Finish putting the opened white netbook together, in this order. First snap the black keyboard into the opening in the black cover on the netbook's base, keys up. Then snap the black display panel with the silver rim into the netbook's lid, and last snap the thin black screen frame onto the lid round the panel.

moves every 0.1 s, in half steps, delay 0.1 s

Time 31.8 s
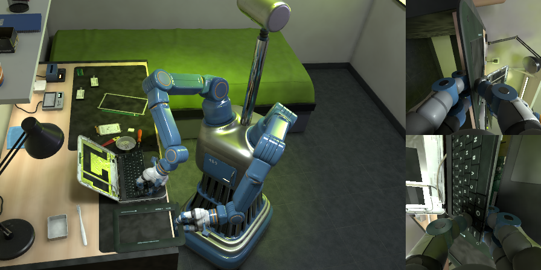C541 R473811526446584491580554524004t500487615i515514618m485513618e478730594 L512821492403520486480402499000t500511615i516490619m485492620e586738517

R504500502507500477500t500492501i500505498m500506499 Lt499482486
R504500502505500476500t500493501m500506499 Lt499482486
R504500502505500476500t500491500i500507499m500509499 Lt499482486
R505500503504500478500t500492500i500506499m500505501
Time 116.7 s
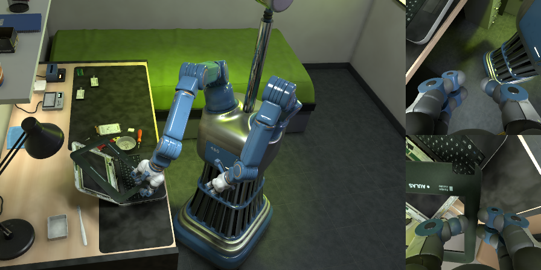C541 R472780501457590497572533439011t500482609i515515611m485515611e514702572 L544802526459584537571503570020t500522616i515480617m485480617e586687535

R456504507485528513500
R456506507485528513500
R456506507485528513500
R456508507483526512500
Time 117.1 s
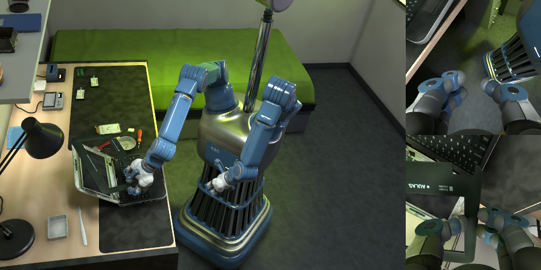C541 R462781503448586498554531422011t500482608i515515611m485515611e514704571 L544802526459584537571504570020t500522616i515480617m485480617e586687535

R457510510483526512500
R457512510482526513500
R458514508482526513500
R460520509483524512500
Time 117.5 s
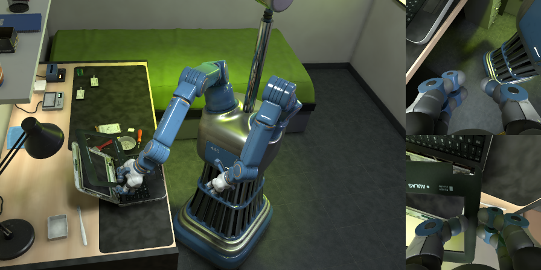C541 R453784504440580498534523409011t500482608i515515611m485515611e514707570 L544802526459584537571504570020t500522616i515480617m485480617e586687535

R461522507483522512500
R462526506486518511500
R466526501490512506500
R472528497
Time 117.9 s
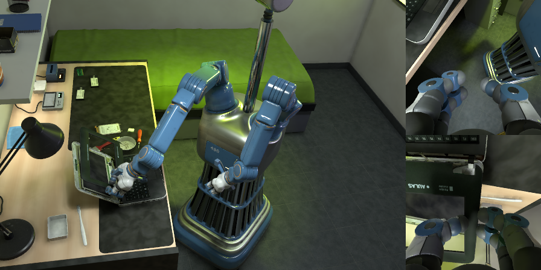C541 R444790506434575499518514403011t500482608i515515611m485515611e514713567 L544802526459584537571504570020t500522616i515480617m485480617e586687535

R475530497499502502500
R478528496
R487518496
hold
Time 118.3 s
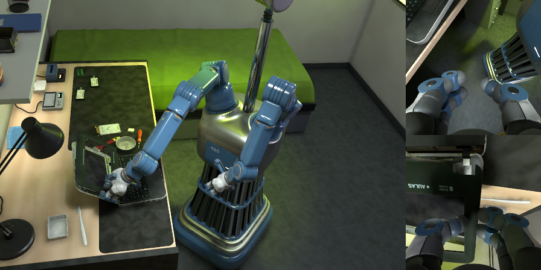C541 R439796504433575499516513402011t500482608i515515611m485515611e510721566 L544802526459584537571503570020t500522616i515480617m485480617e586687535

hold
hold
hold
R496504500495492497500
